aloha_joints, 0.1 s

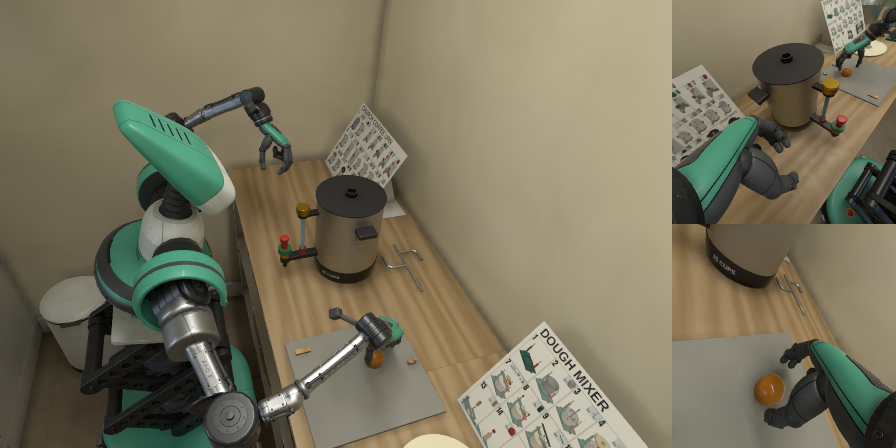R joints 56 78 -38 107 96 -62 -23, 526 -317 62, -1 -1 -100, 72 69 -1, 72, tips 15 3 124, 24 90 126, 6 90 125, -10 41 66, -22 39 59. L joints 115 91 -65 122 123 -85 24, 376 252 269, -29 -31 -90, -90 41 15, 37, tips 15 -20 124, 24 -73 125, 6 -73 125, -10 -40 66, -22 -39 60. Torso joints 146. Base. Camera 166 -917 1034, 27 72 -64, 95 -30 6
[2.003, 1.591, -1.136, 2.138, 2.145, -1.490, 0.424, 0.39, 0.015, -0.020, 0.124, 0.024, -0.073, 0.125, 0.006, -0.073, 0.125, -0.010, -0.040, 0.066, -0.022, -0.039, 0.060, 0.970, 1.362, -0.657, 1.861, 1.670, -1.085, -0.398, 0.75, 0.015, 0.003, 0.124, 0.024, 0.090, 0.126, 0.006, 0.090, 0.125, -0.010, 0.041, 0.066, -0.022, 0.039, 0.059, 0.146, 0.000, 0.000, 0.000]

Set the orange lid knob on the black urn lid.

[2.003, 1.592, -1.136, 2.138, 2.145, -1.490, 0.424, 0.39, 0.015, -0.021, 0.124, 0.024, -0.073, 0.125, 0.006, -0.073, 0.125, -0.010, -0.040, 0.065, -0.021, -0.039, 0.060, 0.964, 1.363, -0.659, 1.860, 1.669, -1.078, -0.401, 0.72, 0.015, 0.006, 0.124, 0.024, 0.088, 0.126, 0.006, 0.088, 0.125, -0.010, 0.040, 0.065, -0.022, 0.039, 0.059, 0.146, 0.000, 0.000, 0.000]
